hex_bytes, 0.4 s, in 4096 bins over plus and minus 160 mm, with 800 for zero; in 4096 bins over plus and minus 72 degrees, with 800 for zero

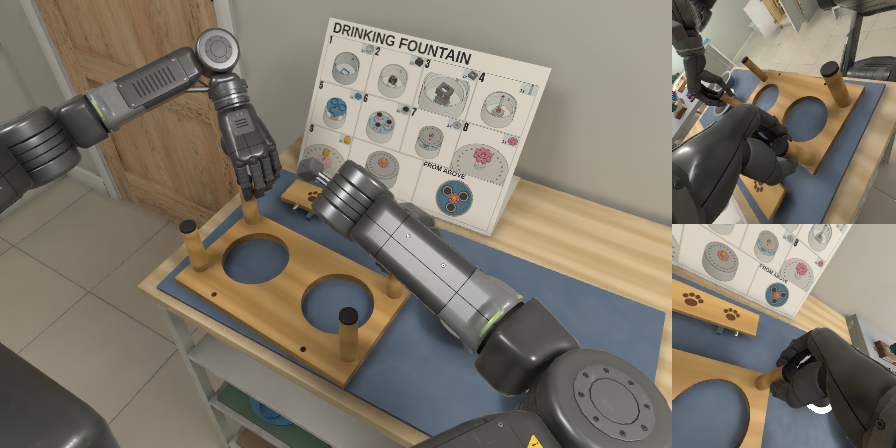R 77 577 489, -1 100 0, 75 1 66, 21, tips 16 28 125, 21 65 125, 4 64 125, -13 59 121, -28 61 109. L -167 577 658, 0 100 -2, -45 1 89, 19, tips 16 -29 124, 21 -65 126, 4 -61 124, -12 -58 122, -28 -60 110. Base. Camera 681, -2 71 70, 100 2 0

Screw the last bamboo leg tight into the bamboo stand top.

7FA8017F28007FF432B967F17BD7FE80183F8047FD8308068008348007FF8348008108017F98007F543AB8580085E80F8017B18047FF7C68018007D28007FF7CC800800800800
